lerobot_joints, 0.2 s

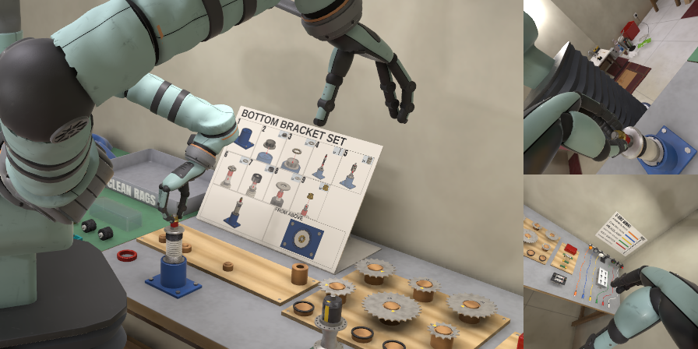R joints 49 130 -22 105 149 -87 38, 331 -430 588, 0 0 -100, 100 0 0, 81, tips 13 -10 103, 18 89 104, 3 90 105. L joints 61 65 -77 89 151 -112 -94, 367 309 160, 0 0 -100, 95 32 0, 11, tips 13 -27 105, 20 -50 105, 5 -51 105. Torso joints 374. Base. Camera -165 -1240 858, 40 85 -35, 91 -41 5
{"right_j1.pos": 49.4, "right_j2.pos": 130.3, "right_j3.pos": -21.9, "right_j4.pos": 105.0, "right_j5.pos": 149.3, "right_j6.pos": -87.0, "right_j7.pos": 38.0, "right_grip.pos": 100, "right_thumb_x.pos": 12.6, "right_thumb_y.pos": -10.3, "right_thumb_z.pos": 103.3, "right_index_x.pos": 17.8, "right_index_y.pos": 89.0, "right_index_z.pos": 104.3, "right_middle_x.pos": 3.4, "right_middle_y.pos": 89.6, "right_middle_z.pos": 105.3, "left_j1.pos": 61.0, "left_j2.pos": 65.2, "left_j3.pos": -77.1, "left_j4.pos": 88.6, "left_j5.pos": 150.6, "left_j6.pos": -112.1, "left_j7.pos": -93.5, "left_grip.pos": 14, "left_thumb_x.pos": 12.9, "left_thumb_y.pos": -27.1, "left_thumb_z.pos": 104.7, "left_index_x.pos": 20.0, "left_index_y.pos": -50.3, "left_index_z.pos": 105.5, "left_middle_x.pos": 5.0, "left_middle_y.pos": -51.0, "left_middle_z.pos": 104.9, "t1.pos": 373.5, "forward.pos": 0.0, "left.pos": 0.0, "turn_left.pos": 0.0}

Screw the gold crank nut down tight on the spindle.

{"right_j1.pos": 49.3, "right_j2.pos": 130.2, "right_j3.pos": -21.9, "right_j4.pos": 104.9, "right_j5.pos": 149.2, "right_j6.pos": -87.0, "right_j7.pos": 38.0, "right_grip.pos": 100, "right_thumb_x.pos": 12.6, "right_thumb_y.pos": -10.3, "right_thumb_z.pos": 103.3, "right_index_x.pos": 17.8, "right_index_y.pos": 89.0, "right_index_z.pos": 104.3, "right_middle_x.pos": 3.4, "right_middle_y.pos": 89.6, "right_middle_z.pos": 105.3, "left_j1.pos": 62.2, "left_j2.pos": 63.6, "left_j3.pos": -78.0, "left_j4.pos": 88.9, "left_j5.pos": 150.0, "left_j6.pos": -116.9, "left_j7.pos": -96.5, "left_grip.pos": 0, "left_thumb_x.pos": 13.4, "left_thumb_y.pos": -34.6, "left_thumb_z.pos": 102.2, "left_index_x.pos": 19.5, "left_index_y.pos": -48.0, "left_index_z.pos": 104.5, "left_middle_x.pos": 5.0, "left_middle_y.pos": -49.2, "left_middle_z.pos": 104.8, "t1.pos": 373.5, "forward.pos": 0.0, "left.pos": 0.0, "turn_left.pos": 0.0}
